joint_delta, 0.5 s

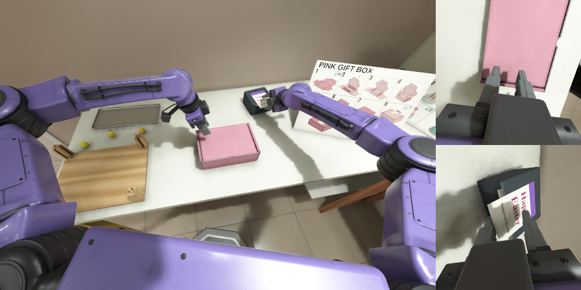R joints 88 33 77 69 -89 -38 -63, 741 -148 90, 63 31 -71, 64 31 70, 44. L joints 109 45 70 107 -54 -74 6, 502 104 146, 10 -29 -95, -95 -31 0, 28. Torso joints 714. Base. Head 7 56. Camera 121 9 617, 55 7 -83, 12 -99 0

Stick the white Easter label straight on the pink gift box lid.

R501512516516495482506456 L499500500500499501500500 B500500500
